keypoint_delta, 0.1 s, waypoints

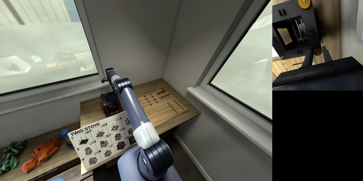R -224 652 684, 0 100 0, -49 0 87, 33. Base. Camera 813, 0 69 73, 100 0 0

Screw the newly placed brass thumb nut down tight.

R500500499519500518482501484 B500499500
